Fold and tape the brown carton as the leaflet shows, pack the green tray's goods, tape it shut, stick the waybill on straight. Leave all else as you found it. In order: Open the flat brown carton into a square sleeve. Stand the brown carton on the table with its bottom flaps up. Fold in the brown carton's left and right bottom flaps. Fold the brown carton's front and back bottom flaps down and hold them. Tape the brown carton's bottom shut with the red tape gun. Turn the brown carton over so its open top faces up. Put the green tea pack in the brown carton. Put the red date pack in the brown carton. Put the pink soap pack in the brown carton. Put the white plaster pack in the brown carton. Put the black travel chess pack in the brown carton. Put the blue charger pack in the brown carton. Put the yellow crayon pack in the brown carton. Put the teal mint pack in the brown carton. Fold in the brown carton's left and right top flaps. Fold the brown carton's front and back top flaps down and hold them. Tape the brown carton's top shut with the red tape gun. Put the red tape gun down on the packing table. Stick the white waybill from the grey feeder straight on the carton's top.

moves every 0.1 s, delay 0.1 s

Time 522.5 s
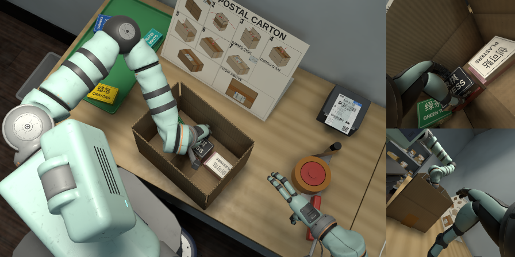C569 R555761302460581542454443567080t513469588i518610590m504611591e555737204 L504797350493600493434490425053t513494605i517428605m503428605e455712389

hold
Lt501491500i500505500m500503500
Lt500497500i500502500m500501500
L498497500t499501500i500499500m500500501
L498495500t500501500m500499500
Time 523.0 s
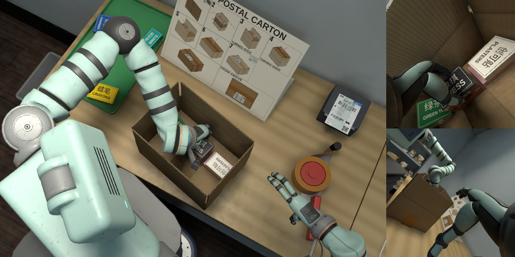C569 R555762302460581542454442567080t513469588i518610590m504611591e555738204 L504796350493600493434490425055t513495605i517427605m503427605e455712389

L499489500t500502500i500498500m500498500
L499471500t500502500i500498500m500497500
L498453500t500505500i500494500m500494500
L498445500t500504500
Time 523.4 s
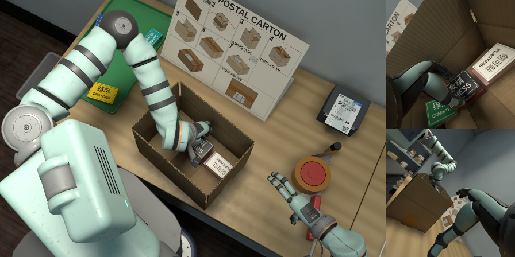C569 R555761302460581542454442567080t513469588i518610590m504611591e555737204 L504785350494600493434490425061t513498605i517424605m503424606e453703390

L498444500
L499445500
L499445500
L498445500
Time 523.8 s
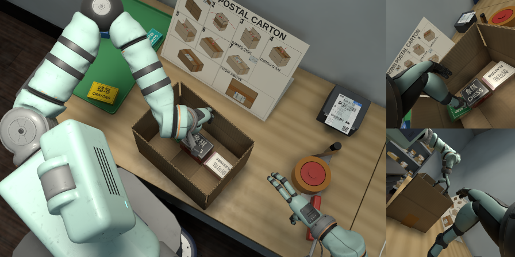C569 R555761302460581542454442567080t513469588i518610590m504611591e555738204 L504761350494600493434490425067t513501605i517421605m503421605e446684388

L495449503500499501500
L487462513500495501500
L478477524500491501500
L471489534500488502500e464496512
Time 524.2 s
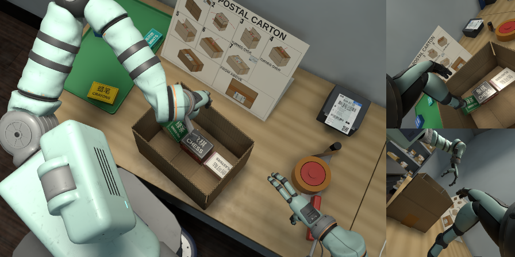C569 R555762302460581542454442567080t513469588i518610590m504611591e555738204 L498744356494599492440490421067t513501605i517421605m503421605e434673388

L466496540500487502500e459503514
L463499542500486502500
L463500542500485502500
L465502541501485503500
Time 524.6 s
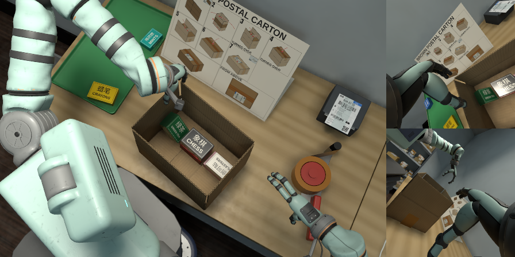C569 R555761302460581542454442567080t513469588i518610590m504611591e555738204 L483743373493599489458488410067t513501605i517421605m503421605e414674393

L467504539501484503500
L470507537500483502500
L472510536500483502500
L474513534501483503500
